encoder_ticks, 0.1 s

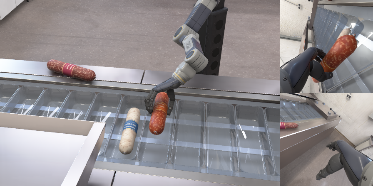R joints 80 82 -61 122 67 -93 61, 430 -317 1147, 9 13 -99, 91 -42 3, 96, tips 15 -12 123, 21 106 124, 4 106 125, -13 107 122, -28 104 102. L joints 19 57 45 51 7 -76 -111, 640 501 951, 38 34 -86, -71 71 -4, 52, tips 14 -14 125, 21 -80 126, 4 -82 126, -12 -78 122, -27 -76 110. Torso joints 637. Camera 1350 1362 1811, -48 -67 -57, -81 59 -1
2958,2985,1351,3435,2815,992,2743,96,15,-12,123,21,106,124,4,106,125,-13,107,122,-28,104,102,2266,2700,2564,2626,2131,1182,788,52,14,-14,125,21,-80,126,4,-82,126,-12,-78,122,-27,-76,110,637

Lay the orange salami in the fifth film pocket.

2959,2984,1351,3435,2815,993,2742,96,15,-12,123,21,106,124,4,106,125,-13,107,122,-28,104,102,2263,2691,2565,2633,2139,1187,781,37,16,-58,110,20,-55,121,4,-67,122,-12,-72,121,-27,-77,110,637
